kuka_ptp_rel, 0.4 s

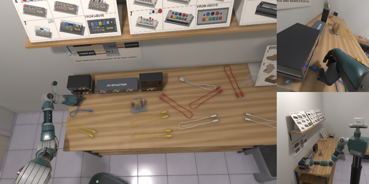R joints 31 12 58 67 -61 -87 113, 334 -631 50, 9 -33 -94, -96 -27 0, 12, tips 18 28 106, 17 66 108, 7 43 74, -10 40 66, -22 40 59. Torso joints 856. Base. Camera -389 -351 1276, 24 -35 -91, -92 -37 -10

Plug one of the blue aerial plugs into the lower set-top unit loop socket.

PTP_REL {A1 0.85, A2 3.63, A3 0.39, A4 -10.59, A5 0.14, A6 4.02, A7 6.02}
